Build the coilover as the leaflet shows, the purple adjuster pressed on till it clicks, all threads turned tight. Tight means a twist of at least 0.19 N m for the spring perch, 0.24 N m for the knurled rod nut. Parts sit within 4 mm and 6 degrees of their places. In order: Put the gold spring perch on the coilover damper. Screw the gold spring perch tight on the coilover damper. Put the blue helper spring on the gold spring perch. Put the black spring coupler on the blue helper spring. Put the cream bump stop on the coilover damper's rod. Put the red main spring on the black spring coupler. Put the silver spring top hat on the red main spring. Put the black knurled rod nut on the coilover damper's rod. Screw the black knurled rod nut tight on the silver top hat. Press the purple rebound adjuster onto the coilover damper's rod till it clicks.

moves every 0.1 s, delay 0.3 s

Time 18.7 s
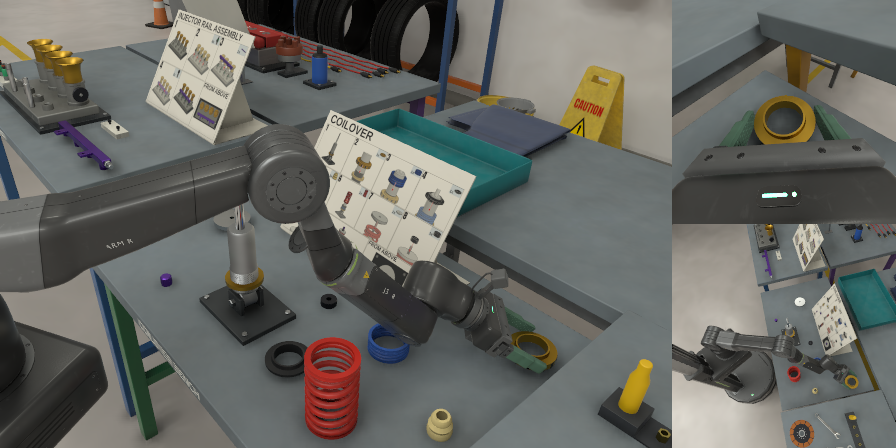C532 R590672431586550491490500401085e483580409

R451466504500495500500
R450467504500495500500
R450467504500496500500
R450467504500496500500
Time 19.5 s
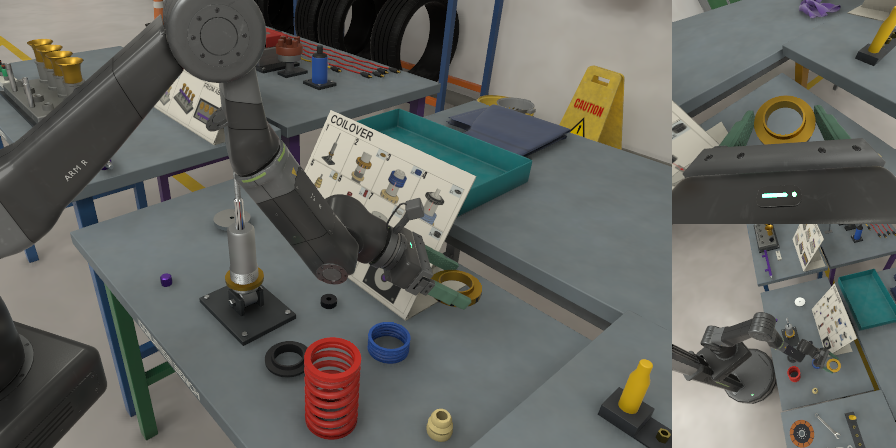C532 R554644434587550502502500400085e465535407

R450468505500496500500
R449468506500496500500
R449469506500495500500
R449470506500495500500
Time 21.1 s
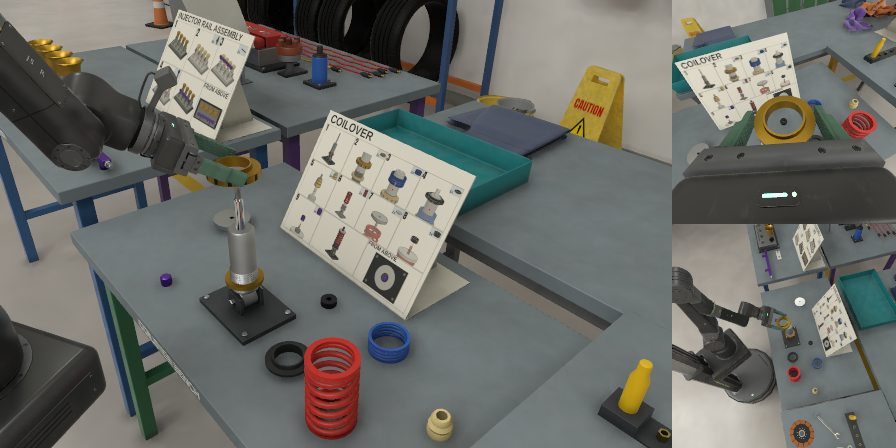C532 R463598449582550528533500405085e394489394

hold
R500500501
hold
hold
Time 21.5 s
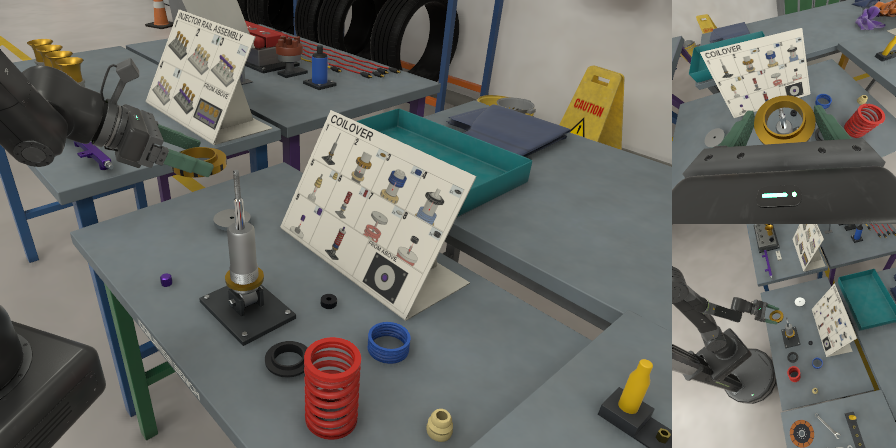C532 R449596453580550534539500408085e387488392

hold
hold
R500500501
hold
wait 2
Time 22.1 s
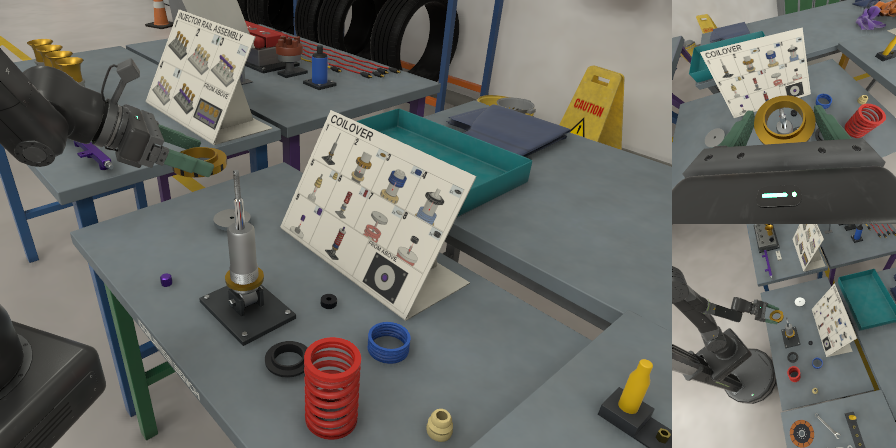C532 R449597454580550534539500408085e387488392

R515503508
R529508516
R531519518
R524529514
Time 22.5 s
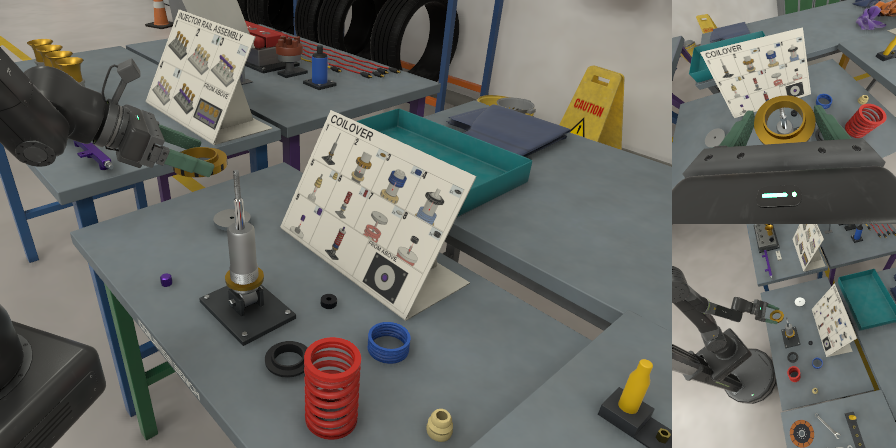C532 R449597454580550534539500408085e388488393

R513540508
R504548502
R499550500
R499547500
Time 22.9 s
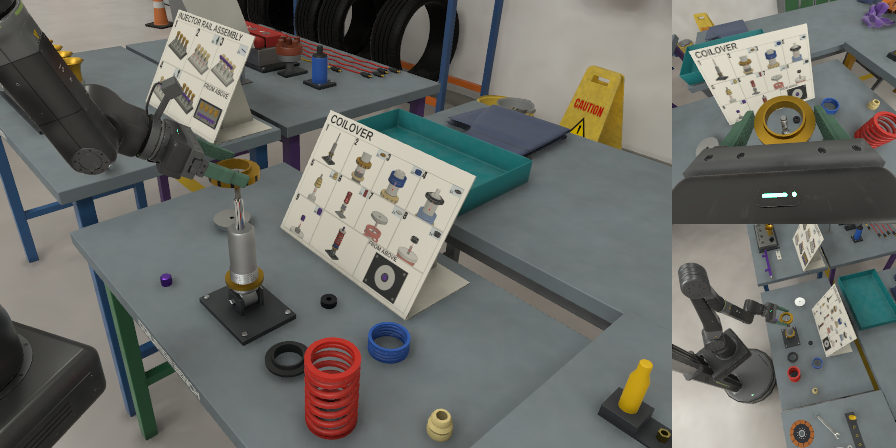C532 R462607461580550533539500408085e401492406

R499535499
R499523499
R499520499
R499526499
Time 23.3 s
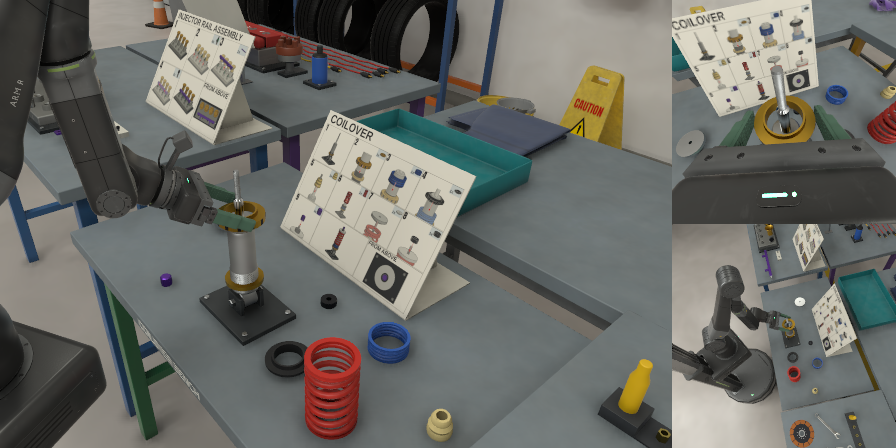C532 R462628462580550534539500408085e421507427

R499533499
R499537499
R499534500
R499529499
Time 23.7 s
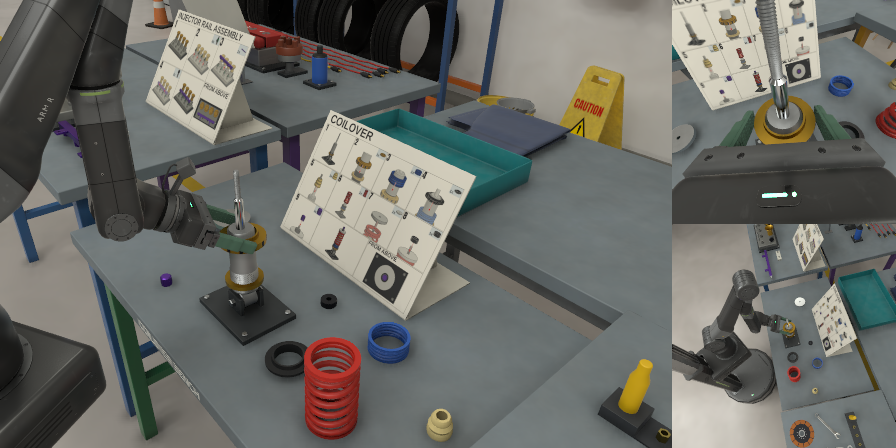C532 R462639461580550534539500408085e430518437

R500521499
R500513499
R500506499
hold
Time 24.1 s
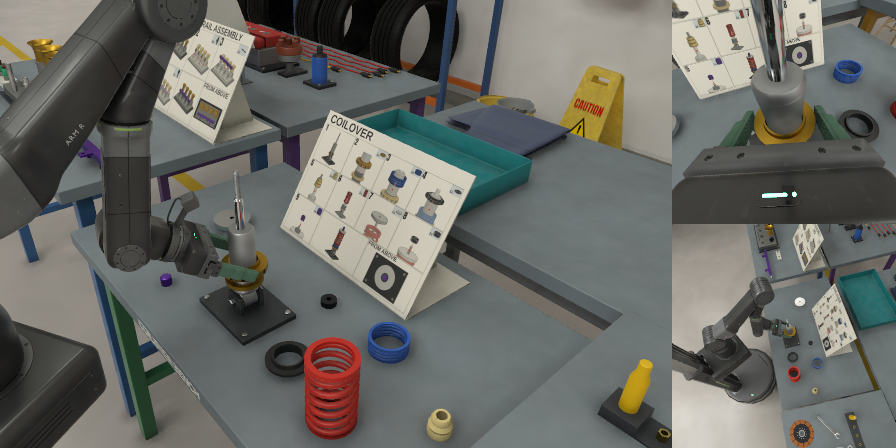C532 R462654461580550534539500408085e440535447

hold
R501501499500509500500
R501500499500519500500
R501500498499527500500
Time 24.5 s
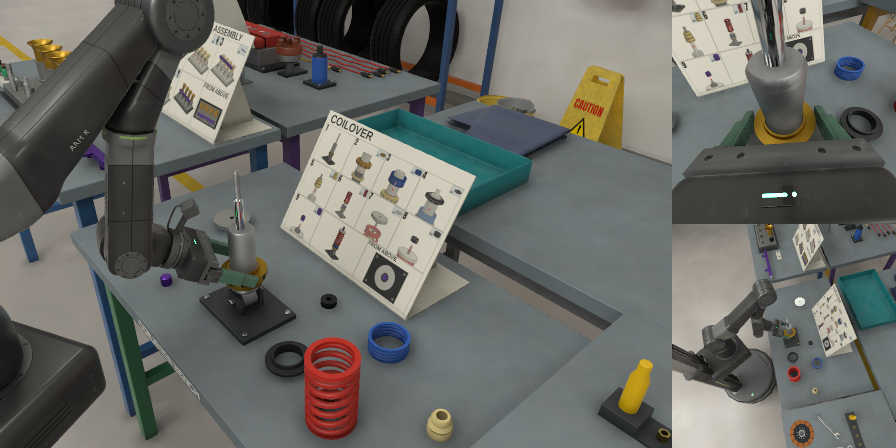C532 R462656461580549534539500408085e442540449

R501500498500532500500
R501500498500534500500
R500499498500535500500
R500499498501535500500
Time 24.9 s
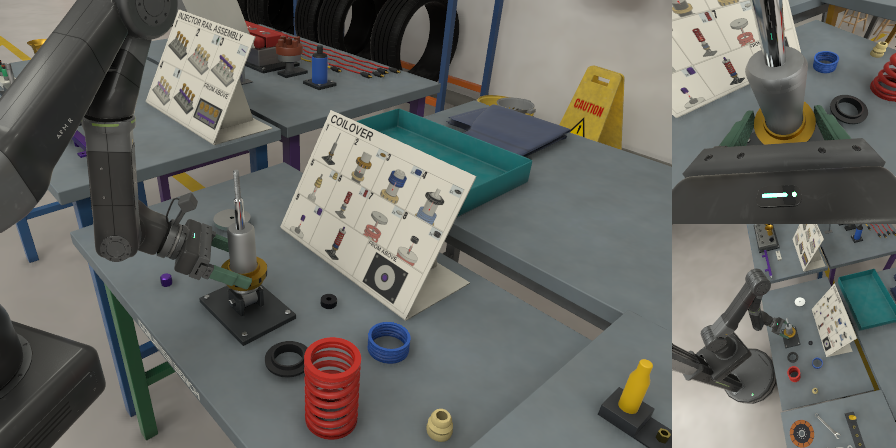C532 R462656461587549507508500400085e428537458

R500499498501537500500
R499499498501540500500
R499499498501541500500
R498500499501541500500
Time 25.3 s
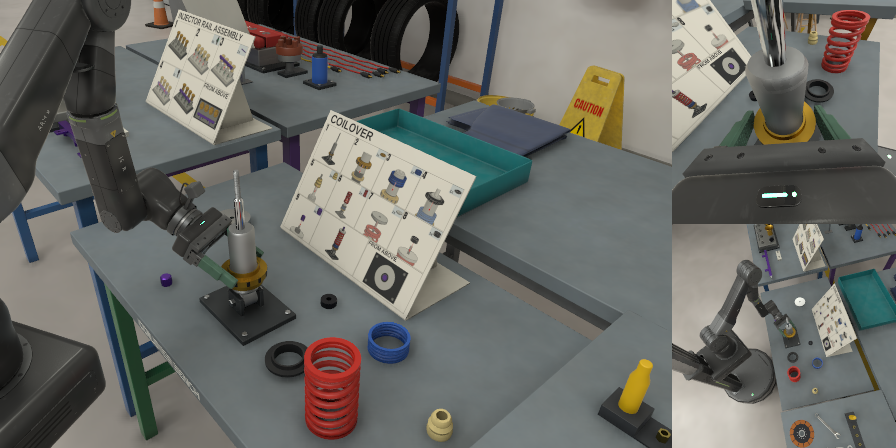C532 R462656459577549460455500411085e409538467

R498500499501541499500
R498500500501538499500
R499500501501530499500
R499500501501520499500
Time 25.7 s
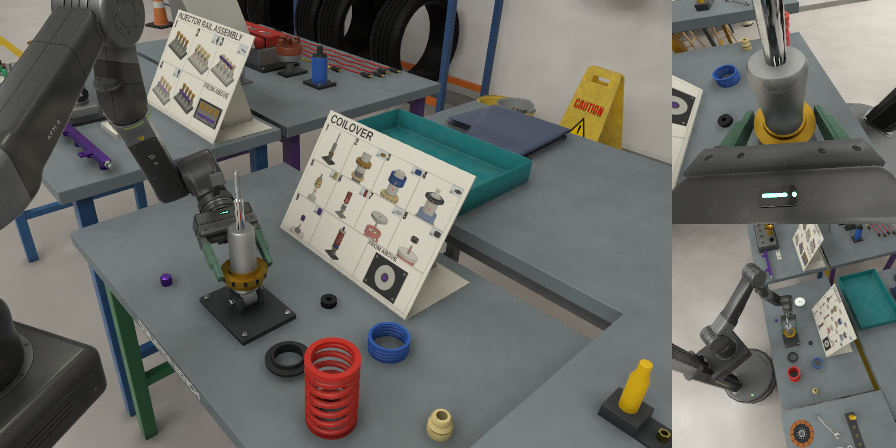C532 R461656458538549422410499456085e411545471

R500500502501510499500
hold
hold
R500500502502500499514
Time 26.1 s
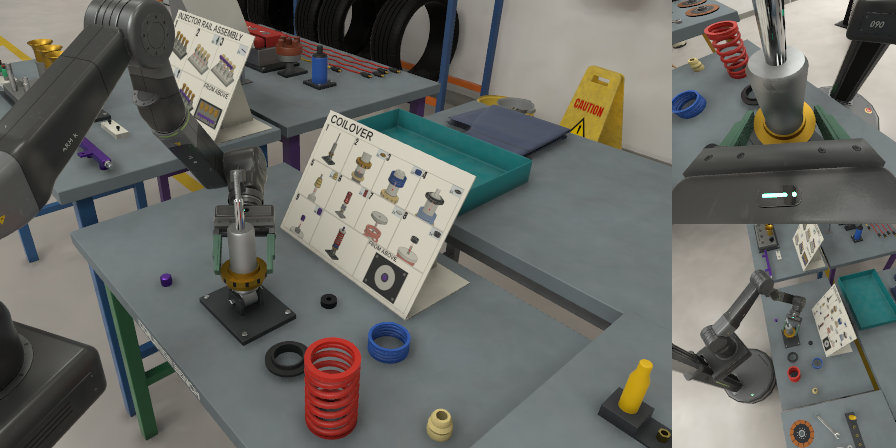C532 R460656458504549413400499495085e422552470

hold
hold
R500500502501499499500
hold
hold
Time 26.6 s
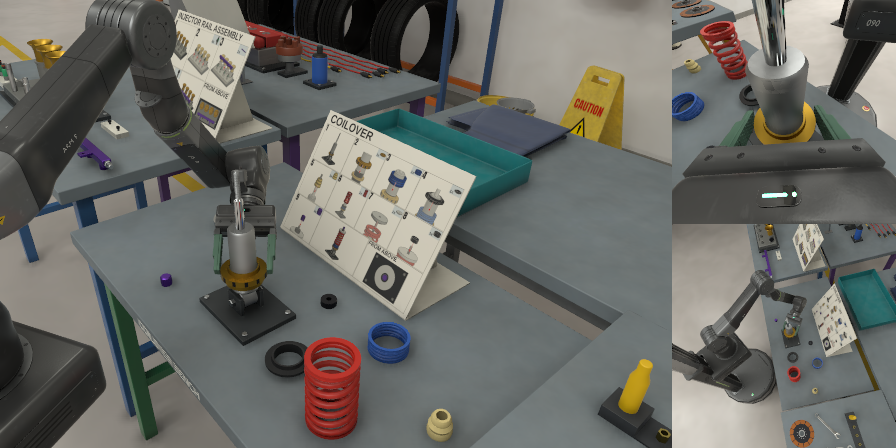C532 R460656458503549413400499496085e422552470

R500499499501497500500
R501499499500488500500
R501499499500476500500
R502499499500462500500
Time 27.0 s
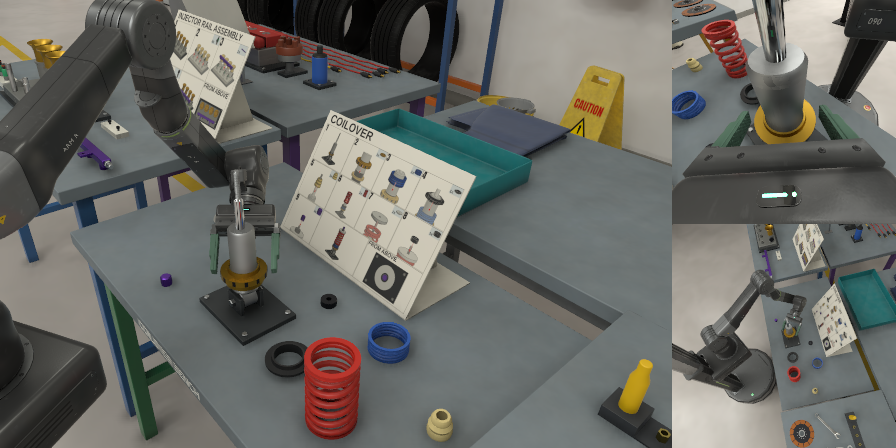C532 R460656459504550413400500495099e422552470

R503498500500453499500
R503499502500451499500
R503499503500452500500
R502500503500457501500
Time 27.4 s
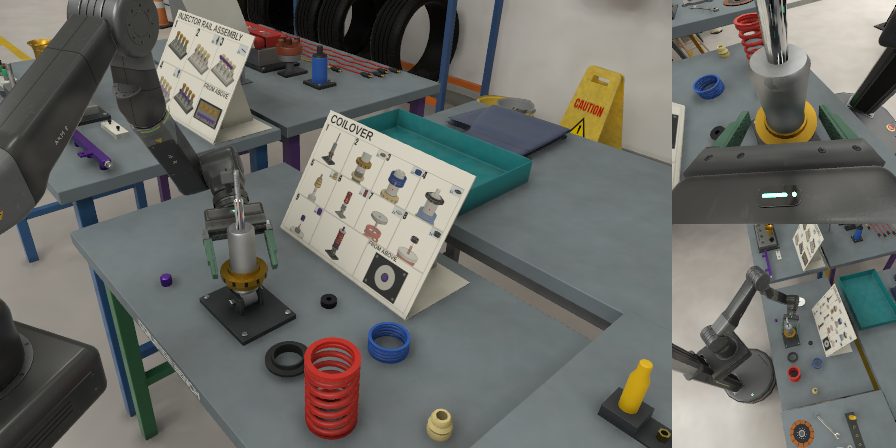C532 R461656458534550420408500461099e414546471

R501500502501462501500
R501500502501464500500
R501500501500464500500
R501500501500465501500
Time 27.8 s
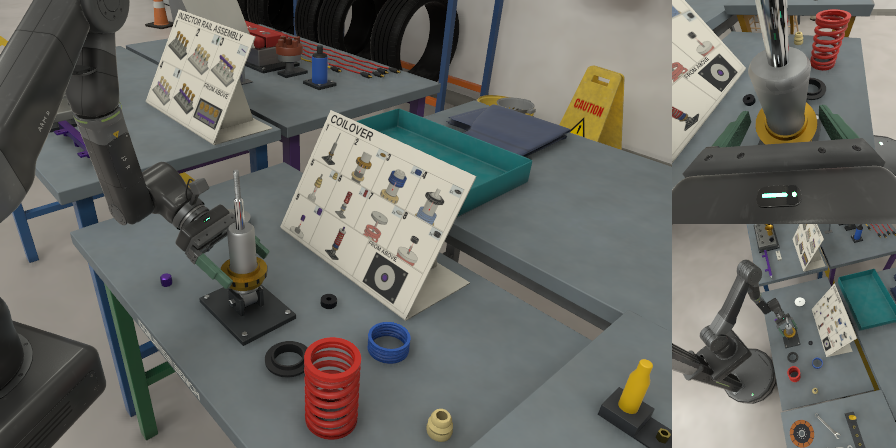C532 R462656460578549461455500411099e408538468

R500500502501467501500
R500500502501470500500
R500500501501478500500
R500499500501489500500
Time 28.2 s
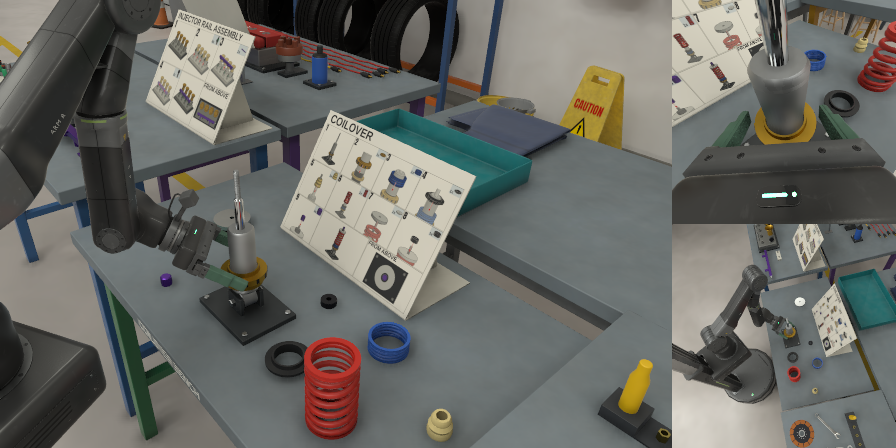C532 R462656461587550506508499400099e424537460

hold
hold
hold
hold
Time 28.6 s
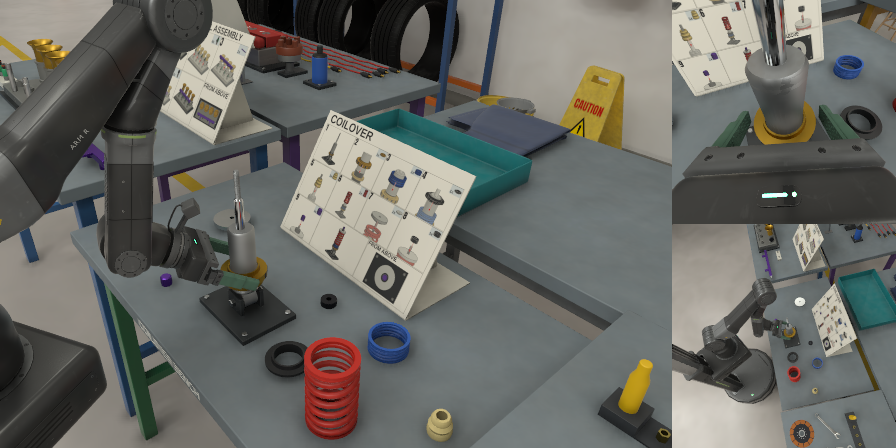C532 R462656461580550533538500407099e441539450

R500499499
R500499498
hold
hold
hold
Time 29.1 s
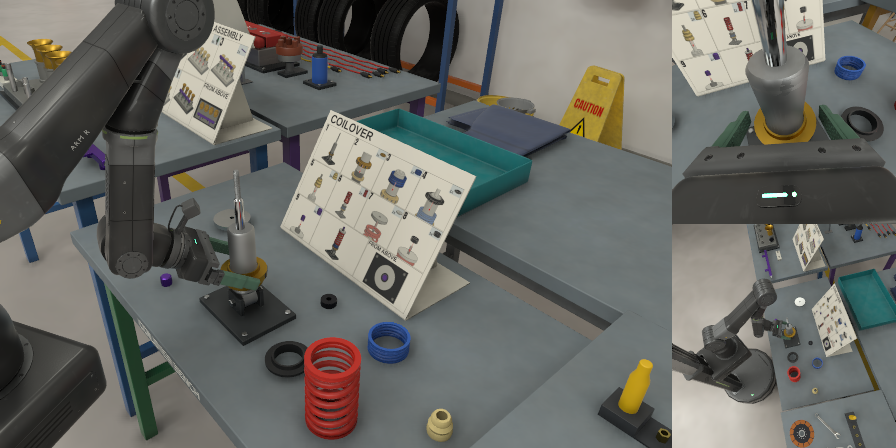C532 R462656462580550534539500408099e442539449

R499499500500500500471
hold
hold
hold
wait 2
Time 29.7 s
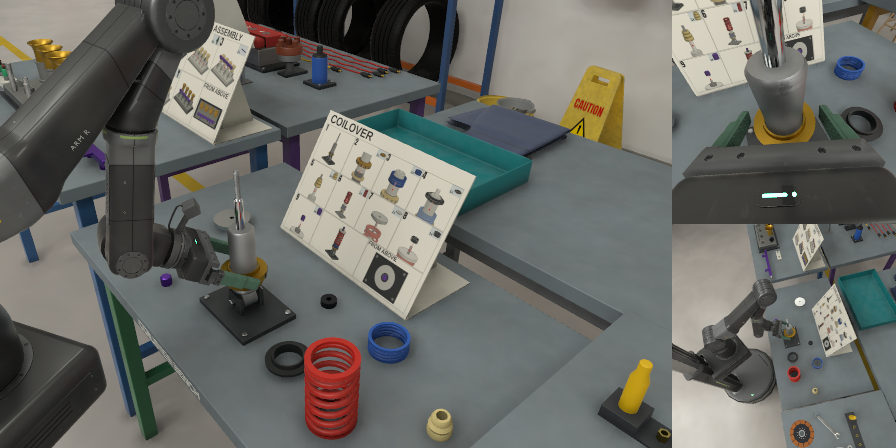C532 R462656461580550534539500408099e442539449

R500499499500504500500
R500499498500513500500
R501499497500522500500
R501499497500529499500
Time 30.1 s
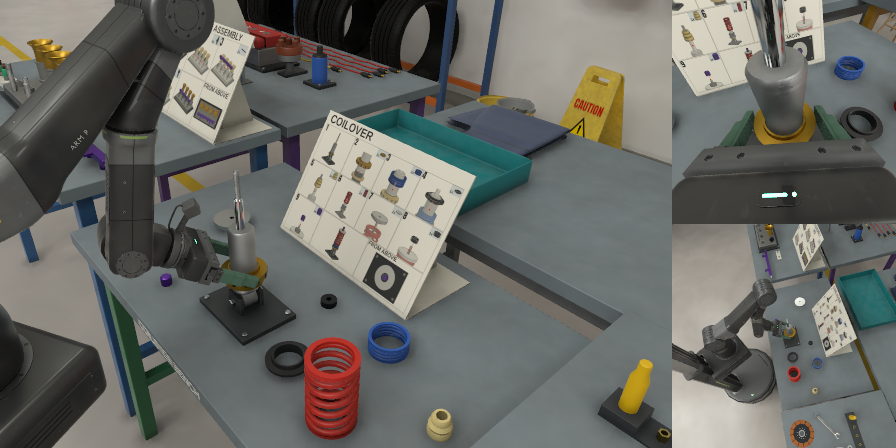C532 R462656461580550534539500408085e442539449

R500499497500533499500
R500499497500534500500
R500499497500534500500
R500499497501536500500
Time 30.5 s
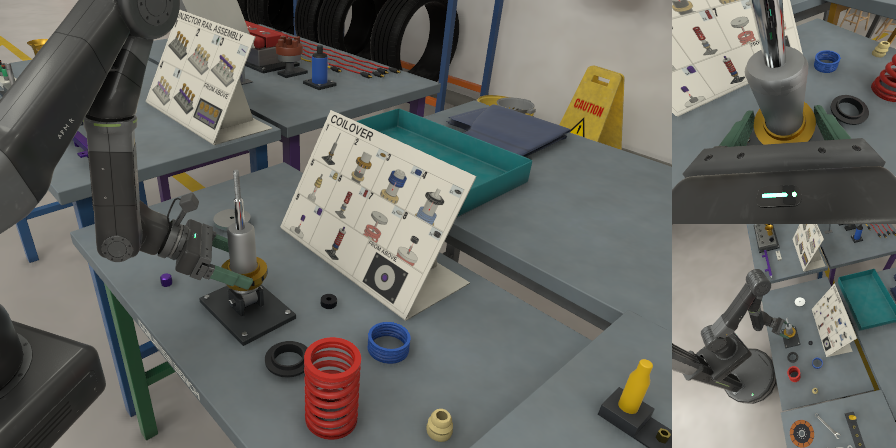C532 R462656461585550513516500401085e425537459

R499499497501539499500
R499499497501541499500
R498499497501541499500
R498499498501541499500
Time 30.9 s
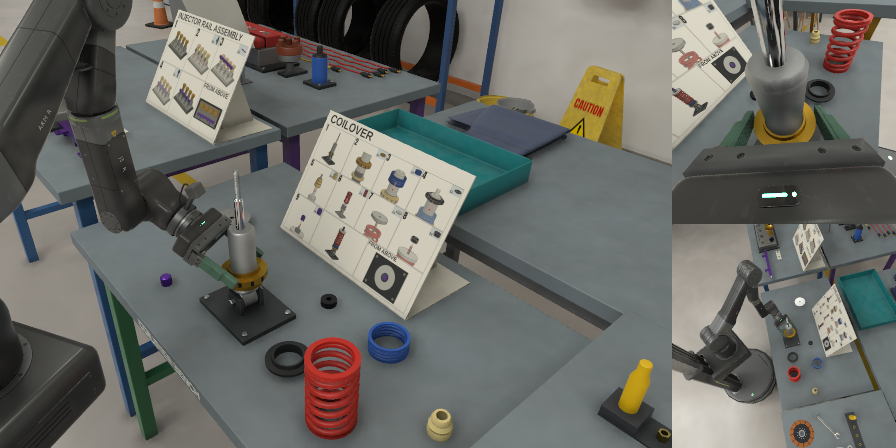C532 R462656459578550462456500410085e408538467

R498499498500541499500
R498499499500535499500
R499499500501526499500
R500499500501516499500
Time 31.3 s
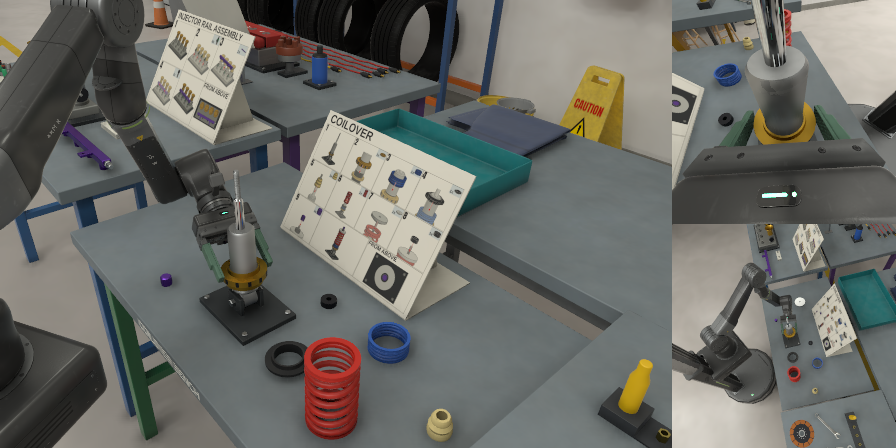C532 R461656458539550423411499455085e412545470

R500499501
R500499501500501499500
hold
R500499501500500499514
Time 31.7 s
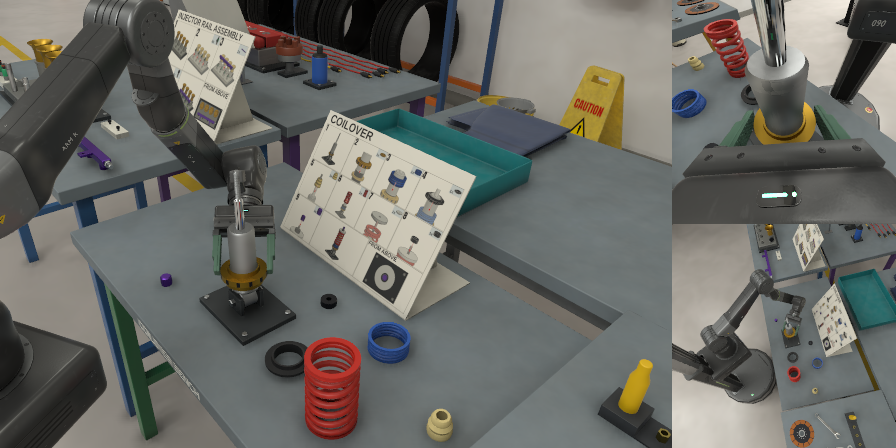C532 R460656458504550413400499495085e422551470

hold
hold
hold
hold
R501499498500494500500
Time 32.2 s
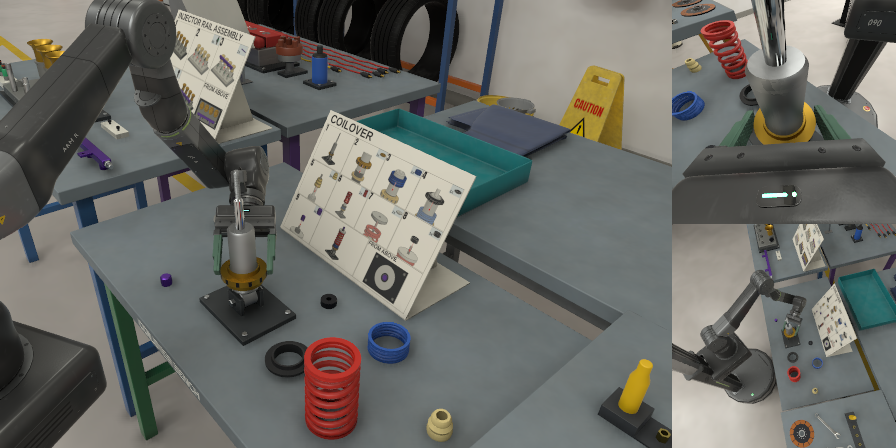C532 R460656458504550413400499496088e422551470

R502499498500483500500
R502499499500470500500
R502499500500458499500
R503499501500452499500
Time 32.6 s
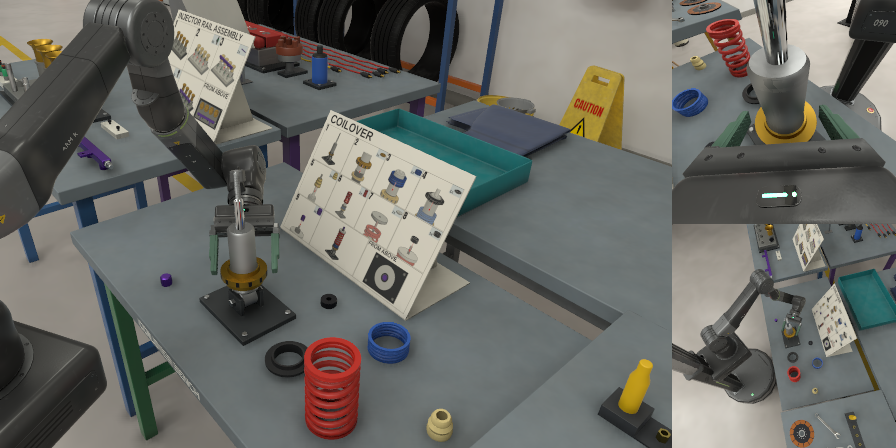C532 R460656458510550414401500488099e421551470

R503499502500451500500
R502499503501454500500
R501499503501459501500
R501500502500462501500
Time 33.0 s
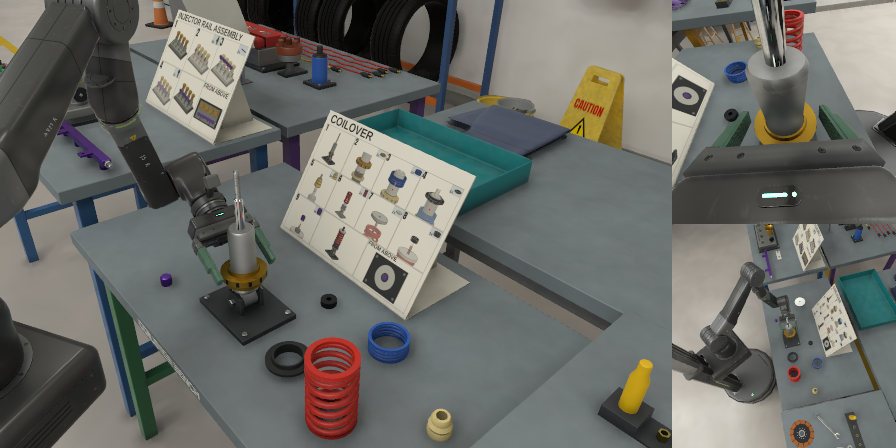C532 R462656459560549436427500432099e409543470

R502500502500464500500
R501501501500465500500
R500500502500465501500
R500500502501468501500
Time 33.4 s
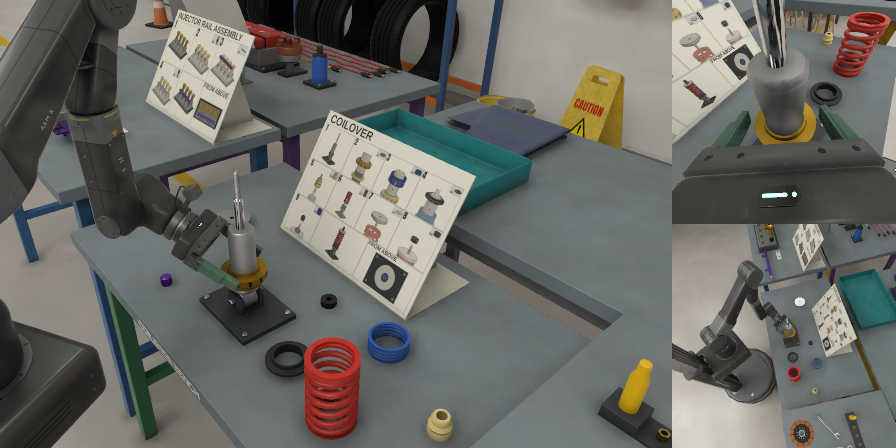C532 R462656460585549482480499402099e411537466

R500500501501473500500
R500499501501483500500
R501499500501493500500
hold
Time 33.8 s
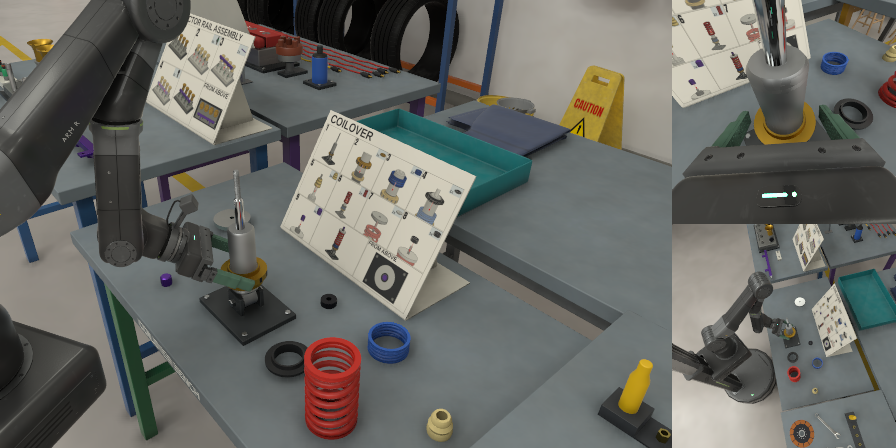C532 R462656461583550524529499404099e432538455

hold
R500499499501500500471
hold
hold
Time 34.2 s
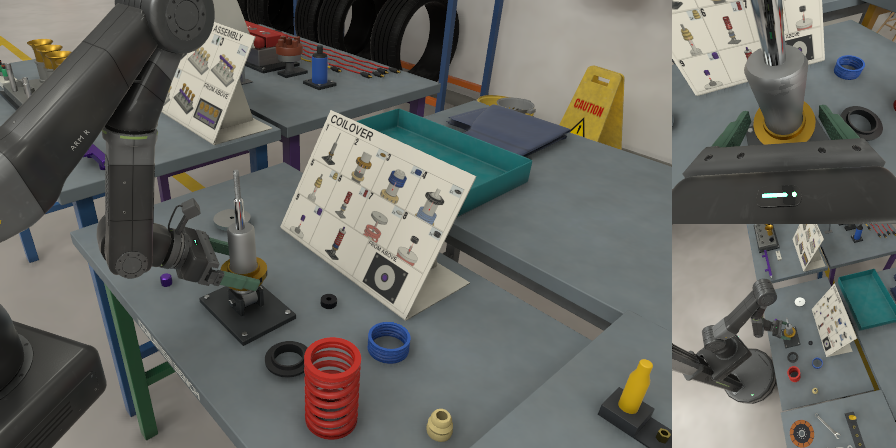C532 R462656461580550533539500408099e442539449

R499499500
hold
R500499498500507499500
R500499498499516499500
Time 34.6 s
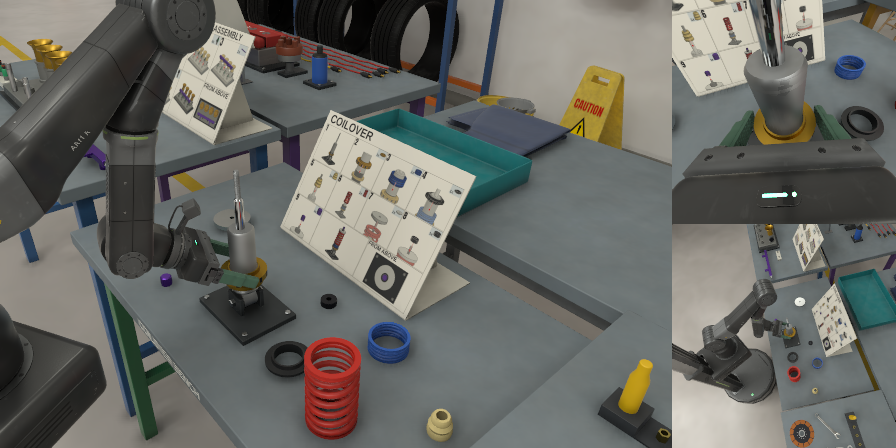C532 R462656461580550534539501408085e442539449

R501499497499525500500
R501499497499532500500
R501499496499535499500
R500499496500535499500
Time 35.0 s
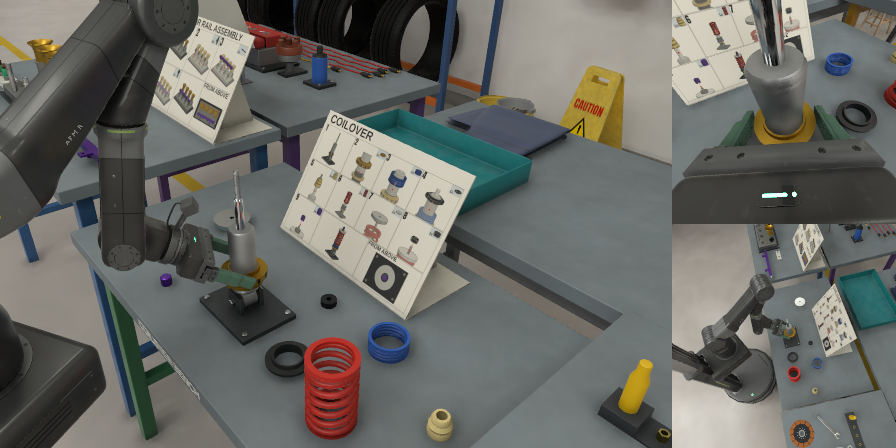C532 R462656461584550520523500403085e435539454

R499498497500535500500
R499498497501537500500
R499499497501539499500
R498499497500541499500
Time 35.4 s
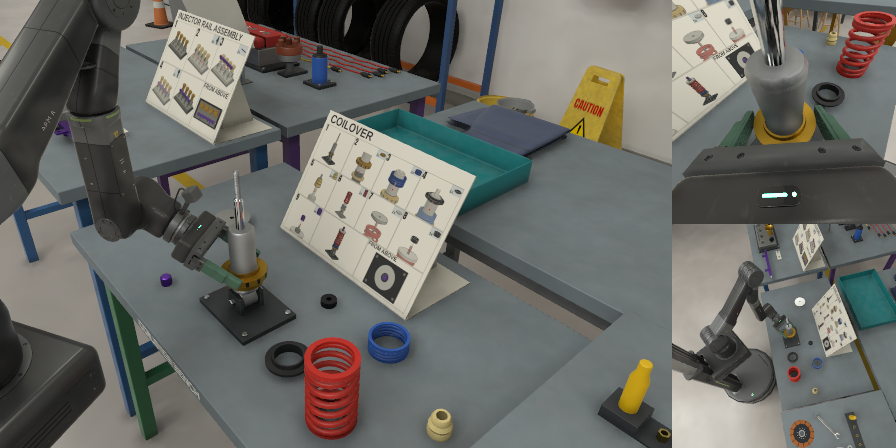C532 R462656460585550480477500403085e413537465

R498499497501541499500
R498499497501541499500
R498499498501540499500
R498499499500532499500
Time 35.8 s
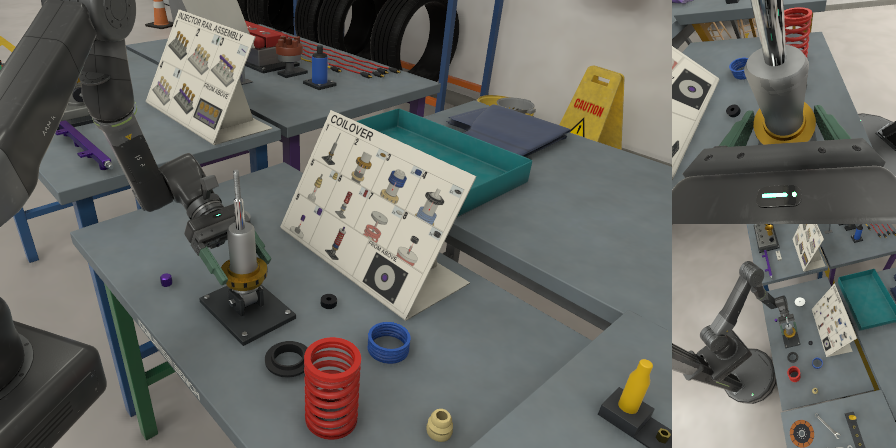C532 R461656458552550431420500440085e408542470

R499499499500523499500
R500499500501512499500
R500499500
hold
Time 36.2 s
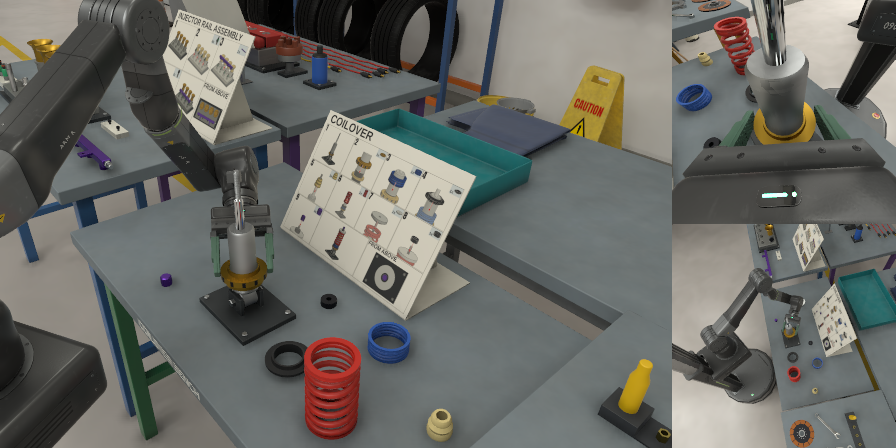C532 R460656458509550414401499489085e420550470

R500499500500500499500
hold
R500499500500500499514
hold
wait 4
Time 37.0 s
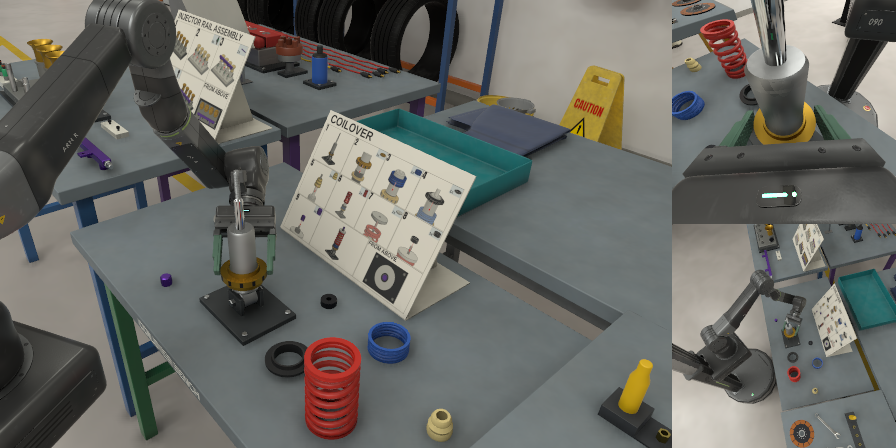C532 R460656458504550414400499495085e422551469

R500499499500499500500
R500499499500490500500
R501499499500478500500
R502499500500464500500
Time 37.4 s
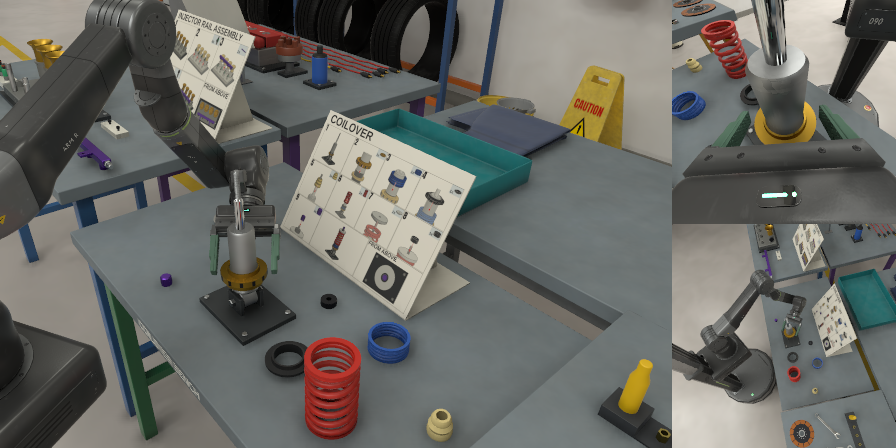C532 R460656458504550413400500495099e422551470

R503499501500455499500
R503499502500451499500
R503499502500452500500
R502500502500456501500
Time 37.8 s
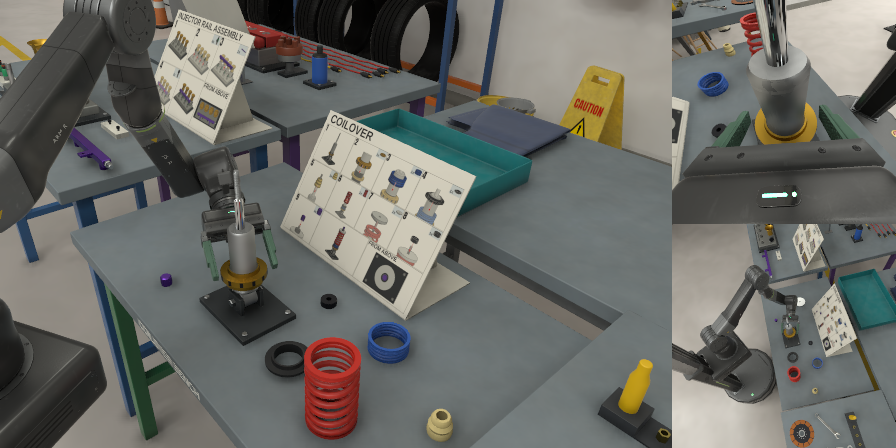C532 R461656458538550422410500456099e415547470

R501500503500461501500
R501500502501463500500
R501500502501464500500
R500500501500465501500
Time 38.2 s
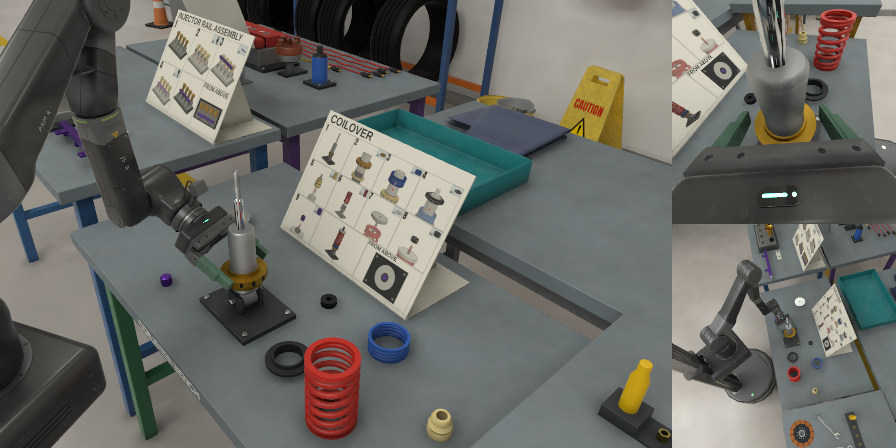C532 R462656459579549464459499409099e408538468

R500500502500466501500
R500500502501470500500
R500500501501476500500
R500499500501487500500
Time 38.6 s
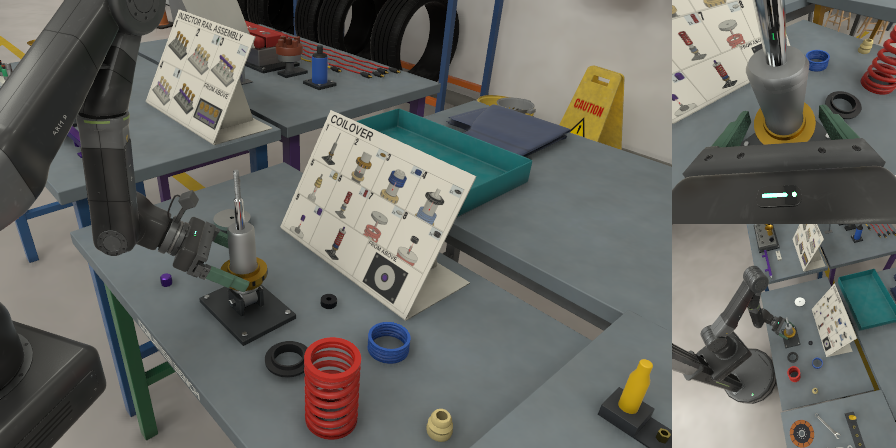C532 R462656461587550504505499400099e423537461

R501499500501496500500
hold
hold
R500499499500500500471
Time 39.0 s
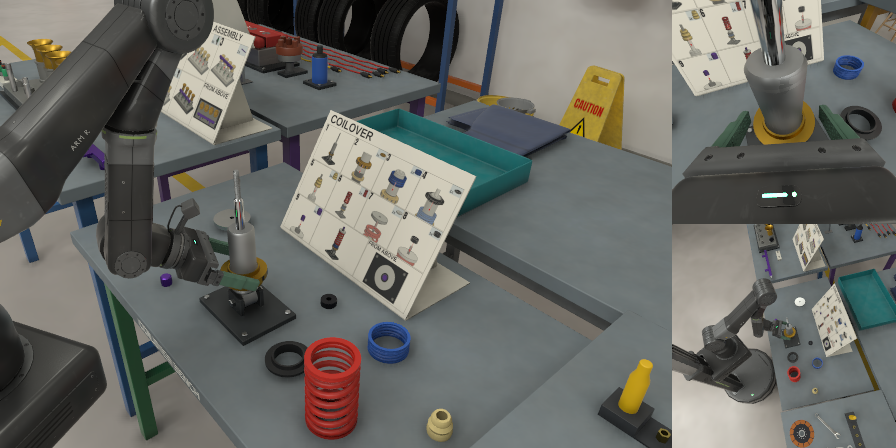C532 R462656461580550533539500408099e441539450

hold
hold
hold
hold
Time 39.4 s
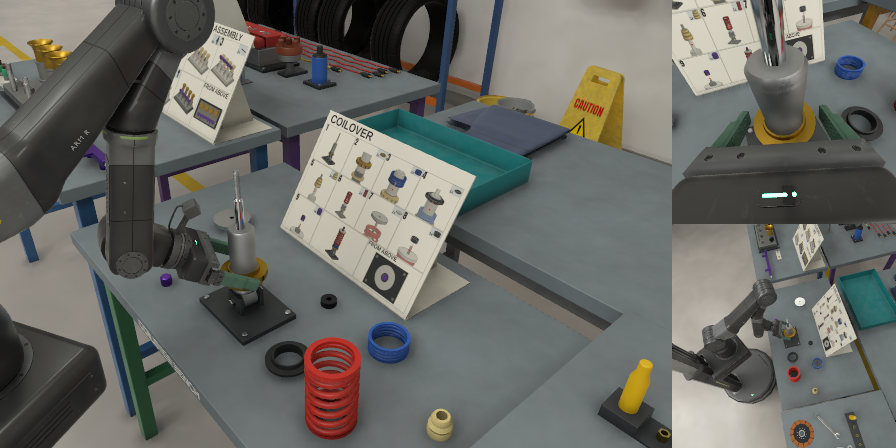C532 R462656461580550533539500408099e442539449

hold
R500499499501503500500
R500499498500511500500
R501499497500520499500
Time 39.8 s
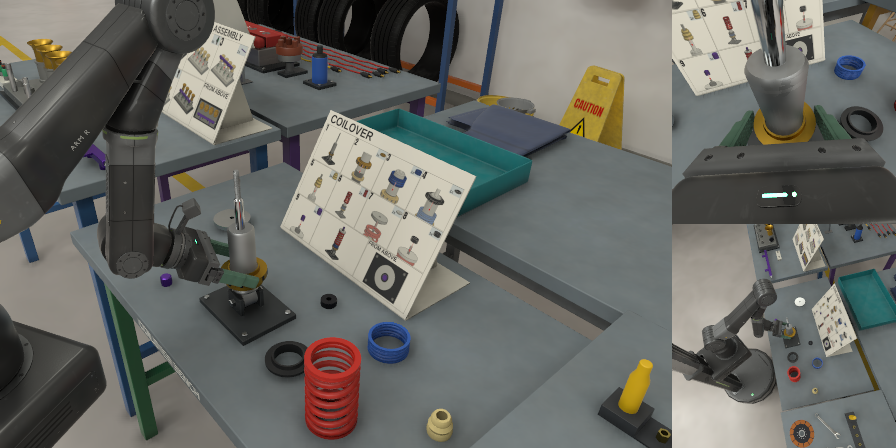C532 R462656461580550534539500408085e442539449

R501499497500528499500
R501499496500533499500
R500499496500534500500
R500499496501534500500
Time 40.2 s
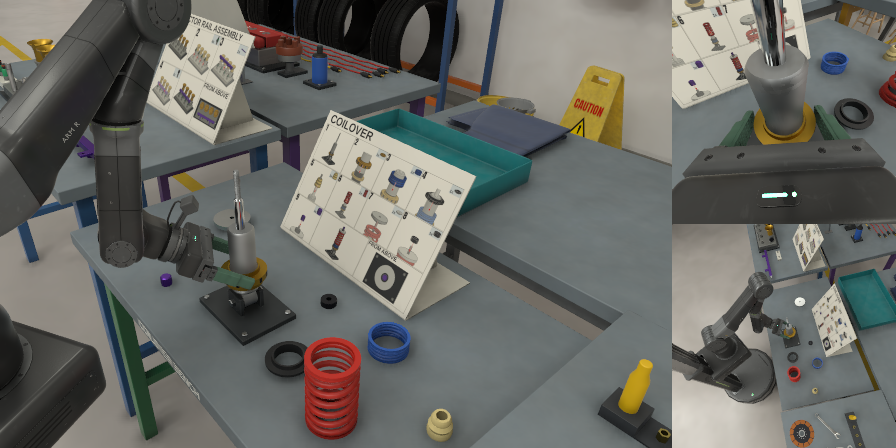C532 R462656461585550516518500402085e433538455

R499499496501536499500
R499499496501539499500
R498499496501540499500
R498499496501541499500
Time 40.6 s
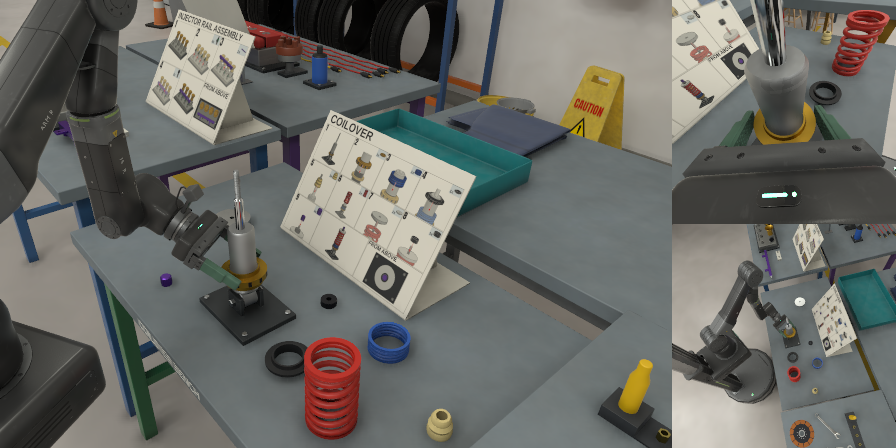C532 R462656459581550470466499406085e411537466

R498499497501541499500
R498499497501541499500
R498499498501537499500
R498499498500529499500
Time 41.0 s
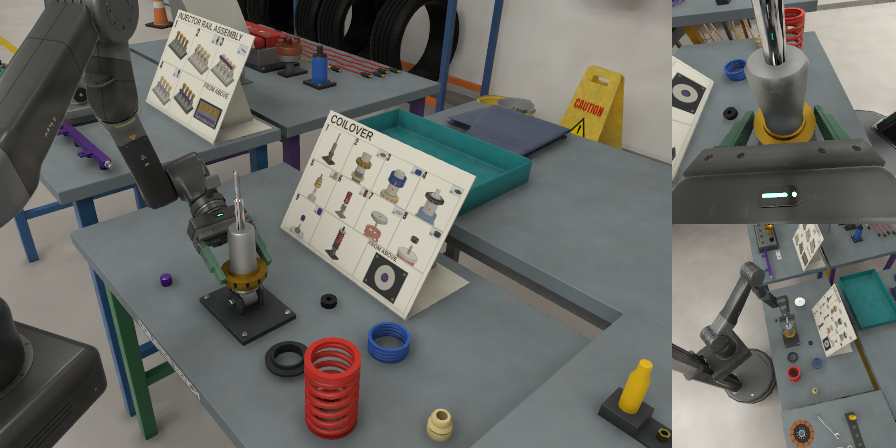C532 R461656458548550428417499445085e409543470

R499499499500519499500
hold
R500499499500502499500
hold
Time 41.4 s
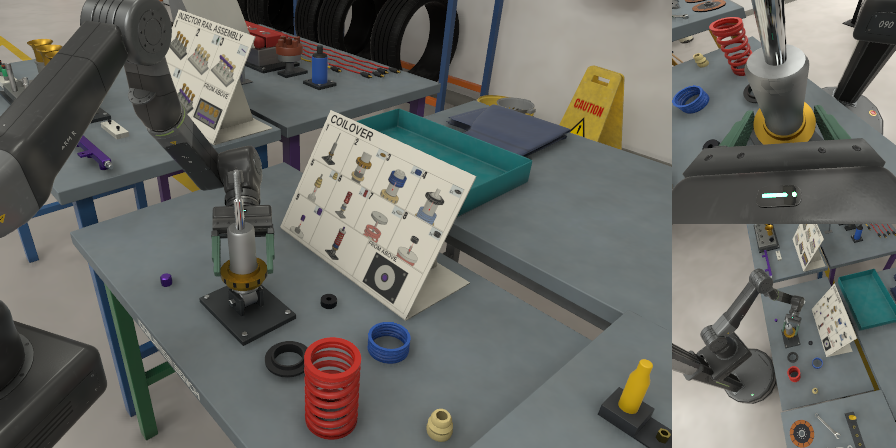C532 R460656458507550414400499492085e420550470

hold
R500499500500500499514
hold
hold
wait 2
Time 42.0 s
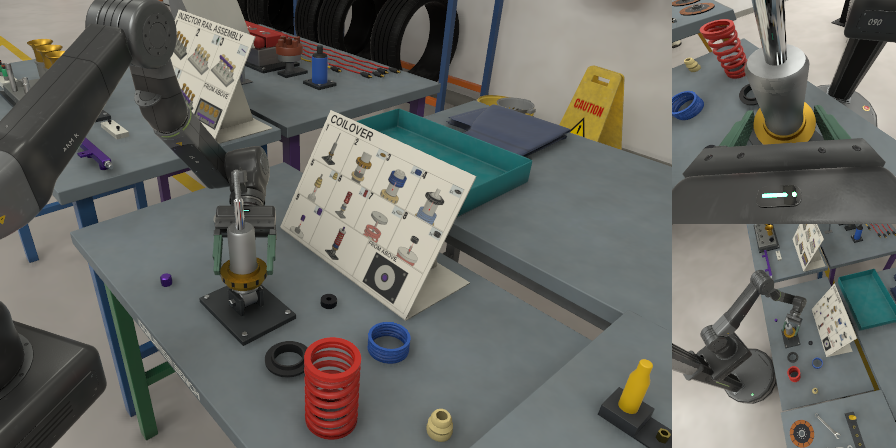C532 R460656458503550413400499496085e422551469

hold
R500500499500495500500
R501500499500485500500
R501499499500473499500
R502498500500460499500
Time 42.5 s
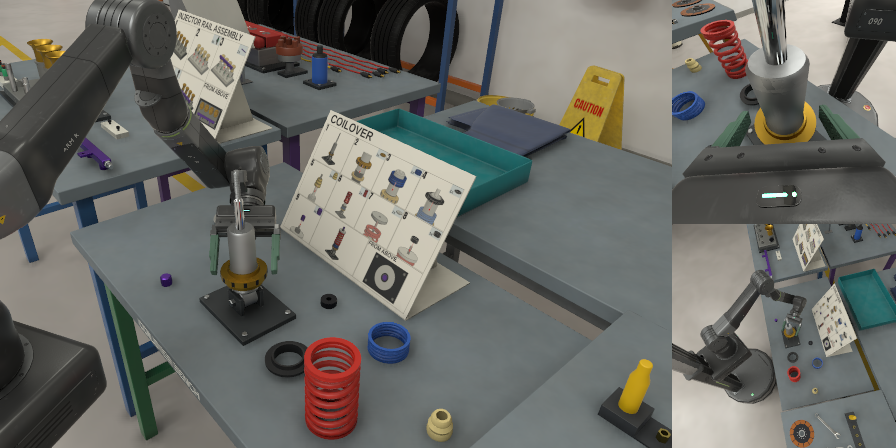C532 R460656458504550413400500496099e422551470

R503498501500453500500
R503499502500451500500
R503499503500453500500
R501500503500458500500
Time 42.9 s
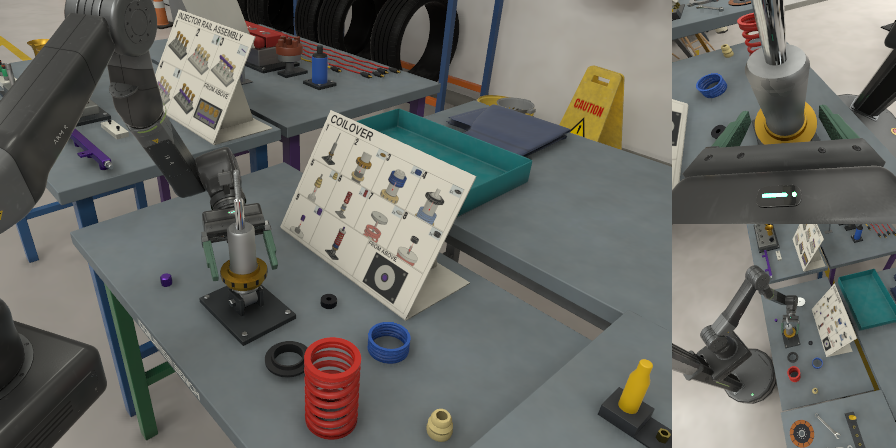C532 R461656458530550418406501466099e413546471

R501500502501462501500
R501500502500464501500
R501500502500465500500
R501500502501465500500
